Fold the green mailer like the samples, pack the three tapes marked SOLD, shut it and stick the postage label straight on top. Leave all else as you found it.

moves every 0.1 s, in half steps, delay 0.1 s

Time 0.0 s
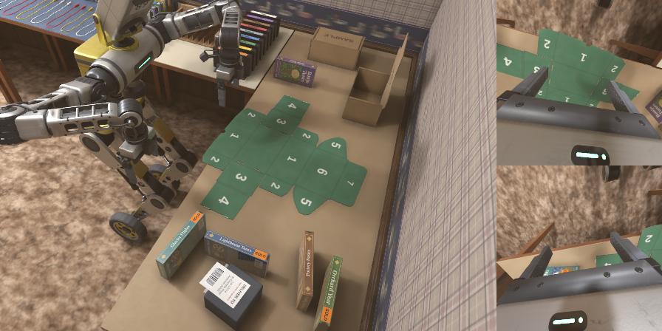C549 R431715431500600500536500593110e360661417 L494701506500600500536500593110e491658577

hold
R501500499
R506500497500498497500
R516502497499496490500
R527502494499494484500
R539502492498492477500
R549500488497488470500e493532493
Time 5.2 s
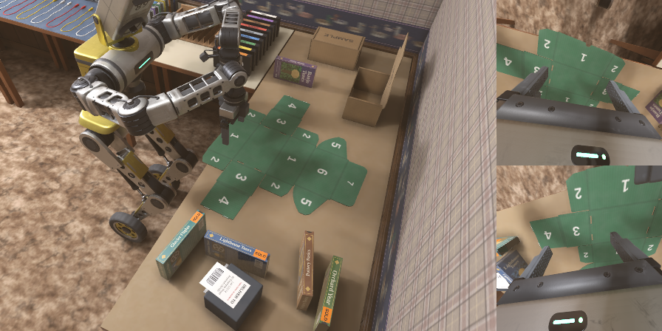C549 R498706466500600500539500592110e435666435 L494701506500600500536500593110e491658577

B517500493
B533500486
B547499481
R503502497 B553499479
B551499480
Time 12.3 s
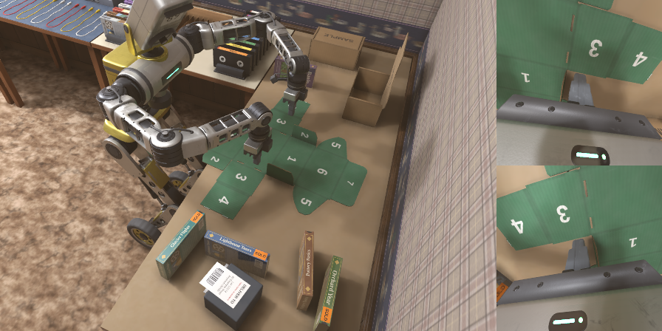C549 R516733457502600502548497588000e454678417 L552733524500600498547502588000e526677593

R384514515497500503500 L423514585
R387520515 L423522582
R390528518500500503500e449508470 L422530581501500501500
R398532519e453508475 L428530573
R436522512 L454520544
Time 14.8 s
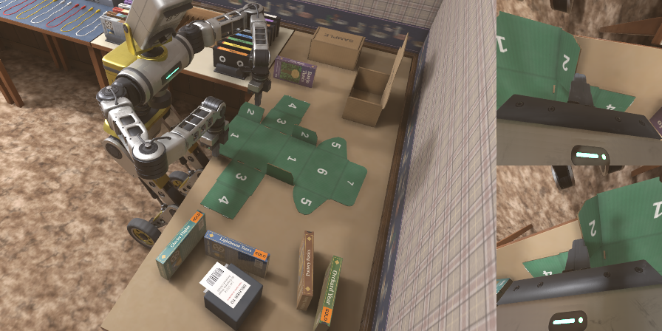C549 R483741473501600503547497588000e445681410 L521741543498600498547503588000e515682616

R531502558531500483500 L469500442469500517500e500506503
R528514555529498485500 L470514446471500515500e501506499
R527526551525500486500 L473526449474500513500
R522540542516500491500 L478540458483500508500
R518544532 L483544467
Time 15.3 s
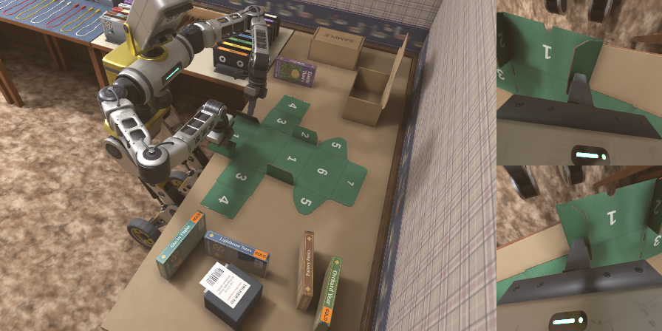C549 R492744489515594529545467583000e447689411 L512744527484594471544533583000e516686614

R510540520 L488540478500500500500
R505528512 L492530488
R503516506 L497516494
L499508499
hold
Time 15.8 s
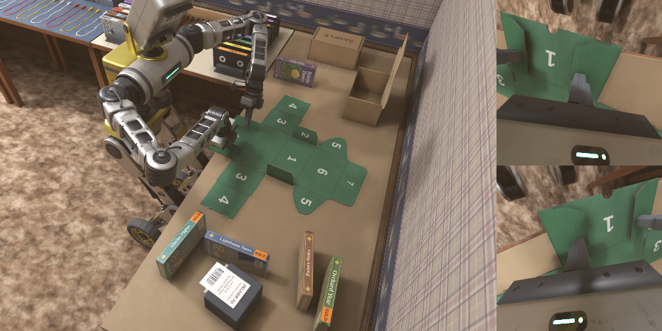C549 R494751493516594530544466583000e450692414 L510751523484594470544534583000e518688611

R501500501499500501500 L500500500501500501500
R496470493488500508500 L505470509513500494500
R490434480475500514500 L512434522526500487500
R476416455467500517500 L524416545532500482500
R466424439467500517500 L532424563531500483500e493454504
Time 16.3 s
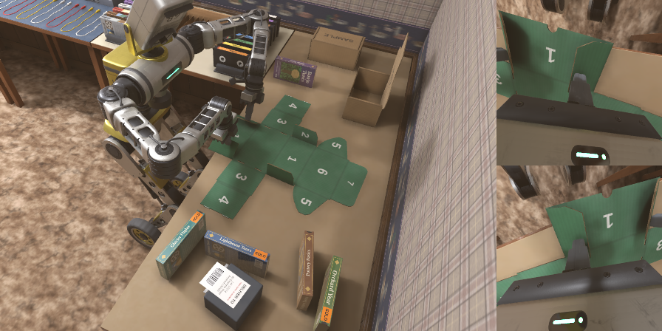C549 R492742490510598519546479586000e453687415 L512742526490598482546521586000e520684609

R474452453480500510500 L523454547520500490500e491466511
R490482480 L509482519e497486503
L503498503
hold
hold
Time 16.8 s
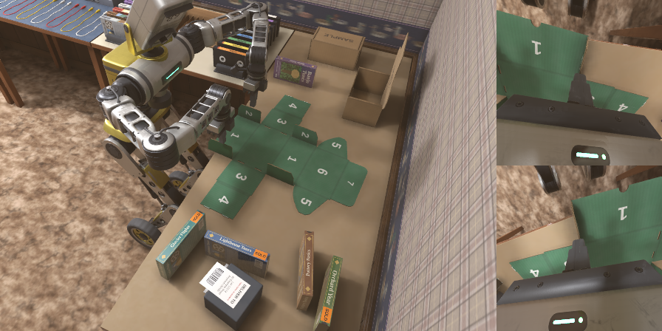C549 R488734482503600507547492588000e452677415 L516734534496600494547507588000e519678610

hold
hold
hold
R541500506497500503540 L487498506507500505528
R584502513494500503540 L472496511511500509500
R603504515493500504540 L468498515514502512500
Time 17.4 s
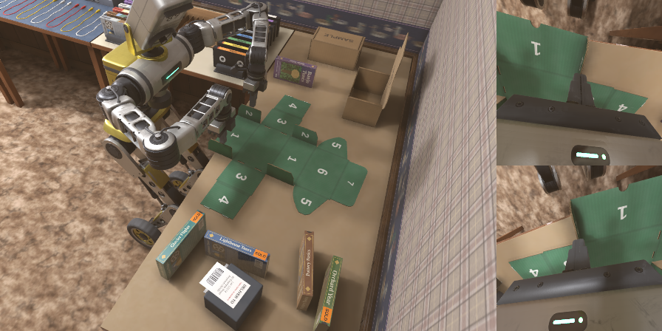C549 R491734483503600506547493588000e454677417 L515734535495600496547506588015e519677609

R600506515493500504540 L468500515514502512500
R597522512494500503540 L470506514512500511500
R590542510496500501531 L472516511511500509500
R575564505 L483524508
R558576502 L493530504503500503500
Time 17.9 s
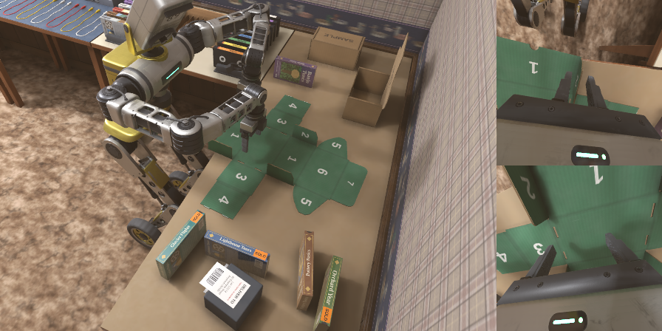C549 R517739486499600501547500588100e468680433 L507735538486599507547501588028e520677606

R533566498 L499532501
R511546498 L500530500
R501532499 L499518499
R500528500
R500522500
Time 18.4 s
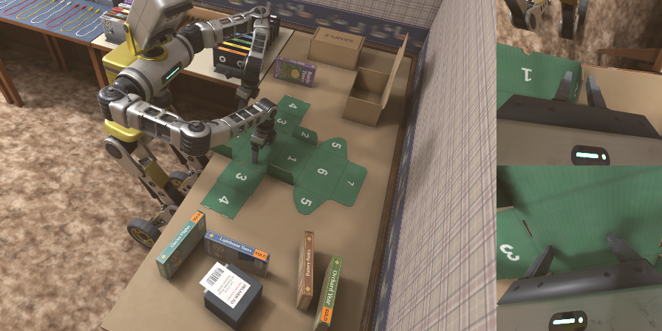C549 R525753486500600500547500588100e472688439 L506742539484598508547500588028e521681606

L503502500
hold
hold
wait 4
L504500499
hold
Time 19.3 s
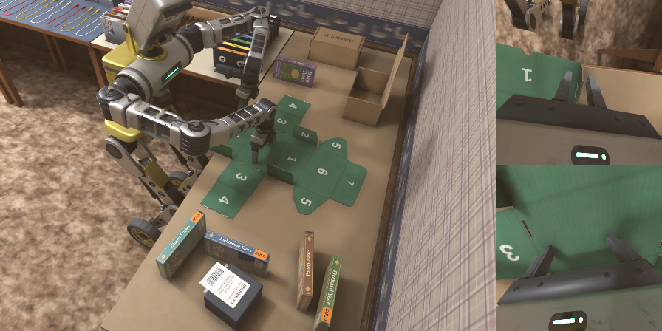C549 R525753486500600500547500588100e472688439 L506742539485598508547500588028e521681606

hold
hold
L501502499500500500497
hold
L501502501501500501497
hold
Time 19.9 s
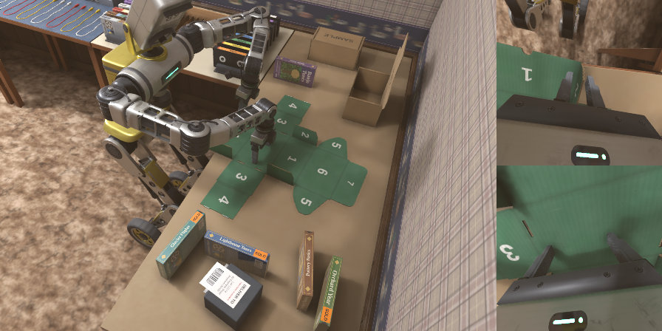C549 R525753486500600500547500588100e472688439 L506742539485599508547500588025e521681606

L503500500500500500497
L501500499
L501500499500500500497
hold
L503502500500500500497
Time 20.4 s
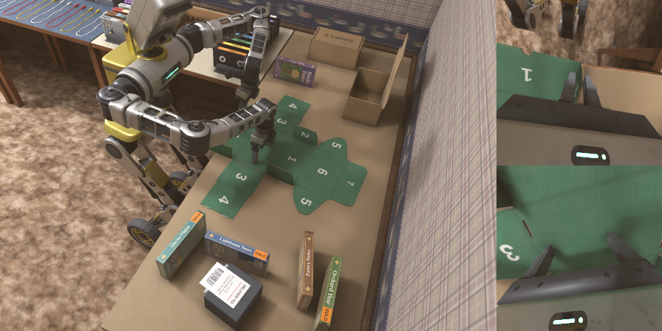C549 R525753486500600500547500588100e472688439 L506742539485598508547500588016e521681606

hold
L501502499499500501497
hold
L503500500501500501497
hold
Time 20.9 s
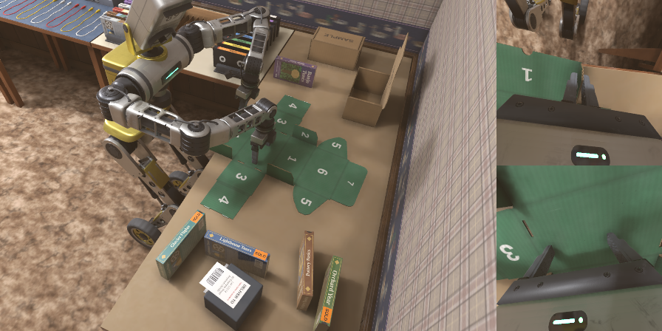C549 R525753486500600500547500588100e472688439 L506742539484598508547500588003e521681606

L501502499500500500497
L501502499
L506496497
L515484492497502497500
L531468483496502493500e500476494
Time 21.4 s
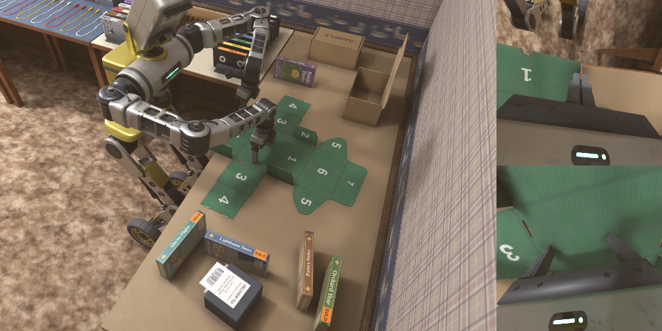C549 R525753486500600500547500588100e472688439 L506742539484598509547500588002e521681606

L547454474495500491507
L558452466492500488500
L569458460491500487500
L573472459492498488500
L577486457492498488500
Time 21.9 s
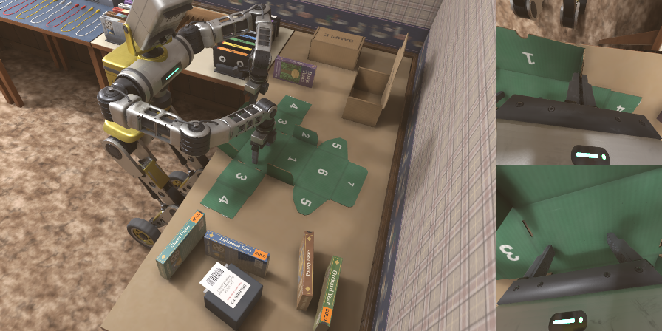C549 R525753486500600500548500588100e472689439 L517732533490599506549499587003e522676602

L572500460492498488500
L561512466493498490500
L544514477496500493500
L523510487
hold
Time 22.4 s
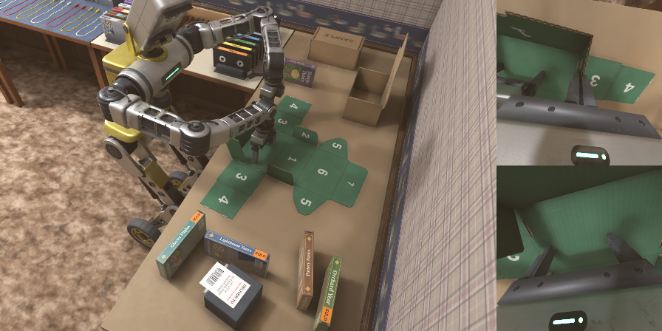C549 R525753486500600500548500588100e472689439 L532731525498600502548499588003e525676595

hold
hold
L507498496499498499525
L516494491497498497500
L553494472493500490500e505490479
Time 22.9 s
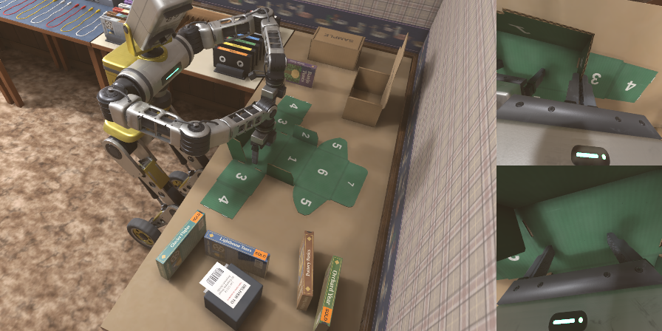C549 R525753486500600500548500588100e472689439 L534731524499600501548500588019e525676595

L584500456491500484500
L602504446490500482500
L604506445490500480500
L604506445490500480500
L602512446490500480500
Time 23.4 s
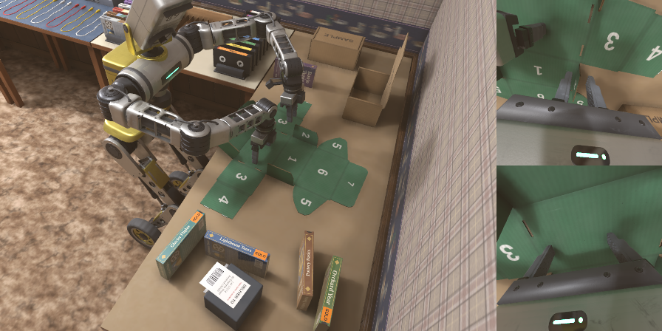C549 R525753486500600500548500588100e472688439 L559731510515599492548500588027e528676583

L592538453492500485500
L573560461495500491500
L548556476497500494500
L526538487
L512520495
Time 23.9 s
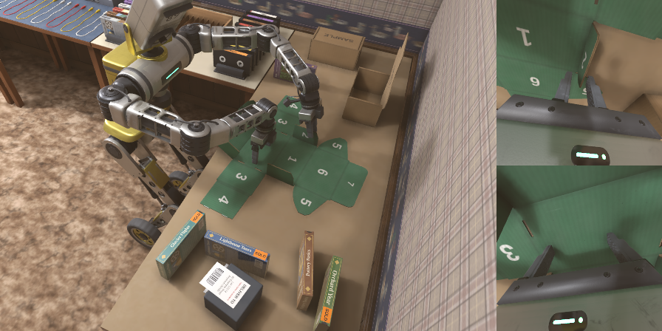C549 R525753486500600500548500588100e472688439 L574741501522597488548500588027e529682572

hold
hold
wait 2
L501502499500500500497
hold
L501502499500500500497
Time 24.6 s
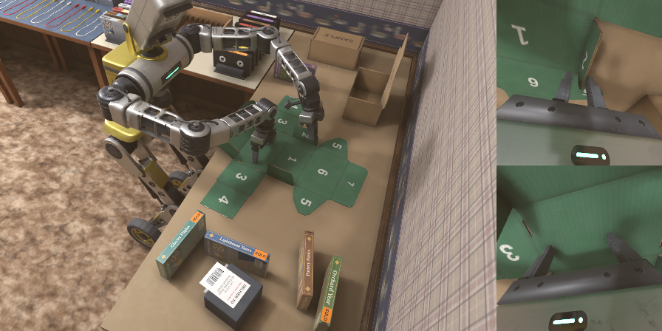C549 R525753486500600500548500588100e472688439 L575742501523597488548500588024e529683571

hold
L503502500499500501497
hold
L501502501500500500497
hold
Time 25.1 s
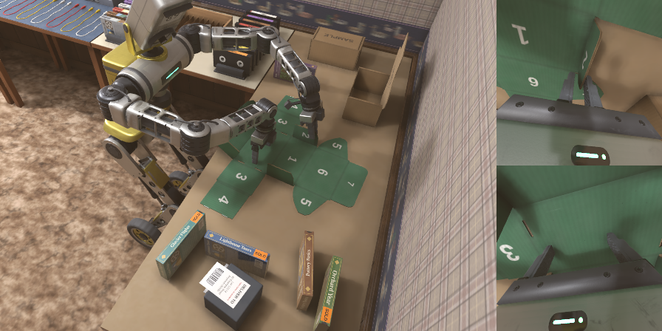C549 R525753486500600500548500588100e472688439 L575742501523597487548500588018e529683571

L501502499501500501497
hold
L501502499500500500497
hold
L503502500500500500497
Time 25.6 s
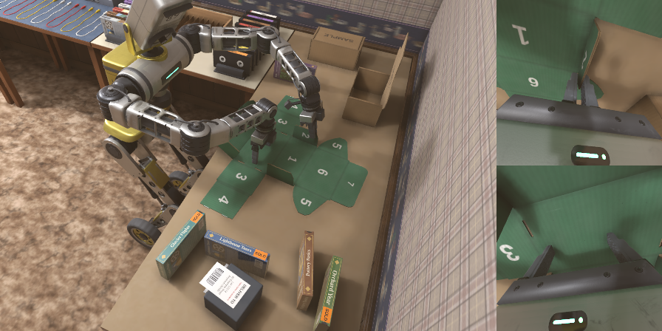C549 R525753486500600500548500588100e472688439 L575742501522597488548500588009e529683571

hold
L500500500500500500497
L496490501500502503500
L487474506501502507500
L468458515505502512507
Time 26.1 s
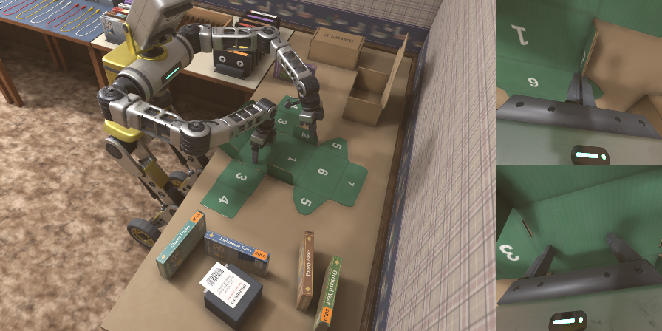C549 R525753486500600500548500588100e472688439 L575742501522597488548500588002e529683572

L452450524508502515500
L440456529508502517500e496470528
L433468533508502517500e496474531
L429484537509502519500
L427498539509502519500
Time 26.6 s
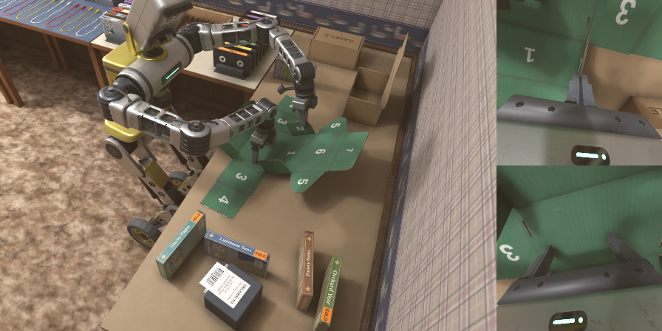C549 R525753486500600500548500588100e472688439 L563731508513599493548500588003e528676578

L429514537509502519500
L433524533509500516500
L445532528506500513500
L458540522
L478558512
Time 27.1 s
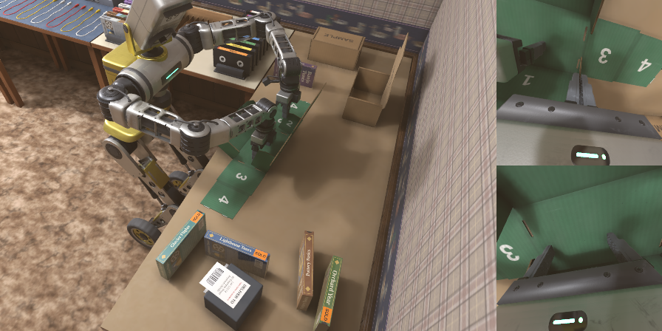C549 R525753486500600500548500588100e472688439 L545733518501600499548500588003e527677589

L497578503
L506592497
L507594496e505534488
L506570497
hold
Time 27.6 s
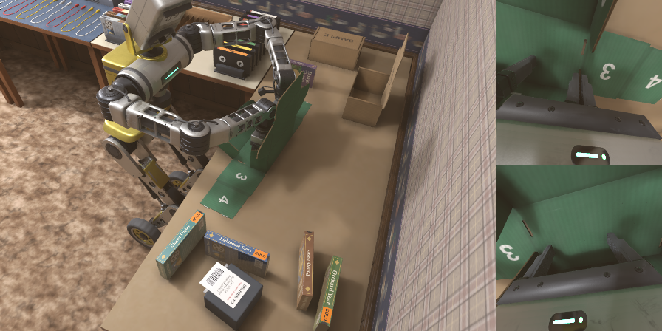C549 R525753486500600500548500588099e472689439 L544748518501600500548500588003e527683588

hold
hold
R487482509
R473440521501500501500
R464410529
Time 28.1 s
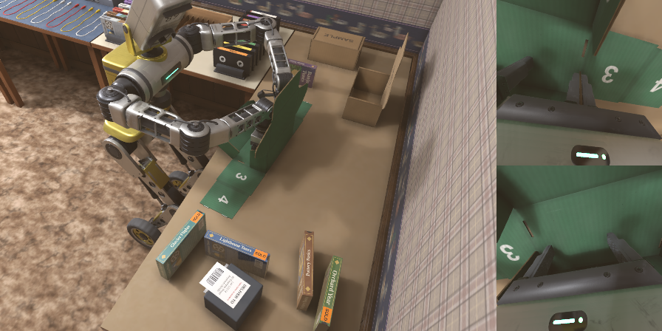C549 R524752487500600500547500588100e471688439 L544748518502600499548500587003e527683588

R454414533501502501500
R436438539e491458490
R421460547e493462495
R412472552e496476498
R409478552e500482506
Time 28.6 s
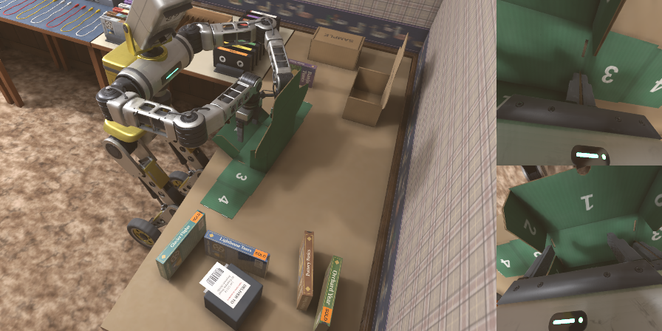C549 R509733497500600500549500587100e469676436 L544748518502600499549500587003e527682588

R411484550
R412498549
R427530541
R447562531
R474588516
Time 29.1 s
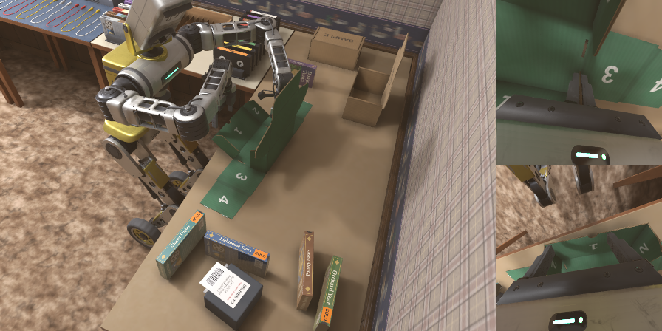C549 R486732510500600500549500587100e471674439 L544748518502600499549500587003e527683588

R497592503
R513550494
R522496488500500500500
R532458482
R541444480
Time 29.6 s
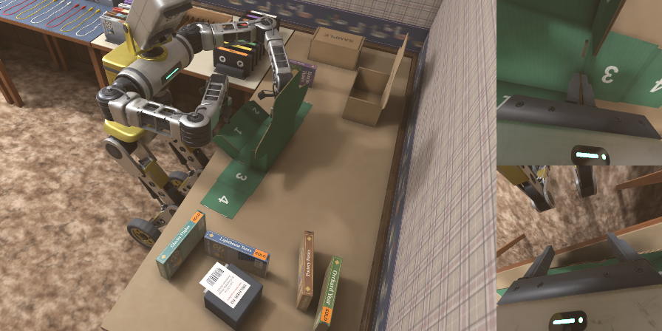C549 R484746511500600500549500587100e472681440 L544748518502600499549500587003e527682588

R551442473
R563448468
R564460467
R561474466
R551486473
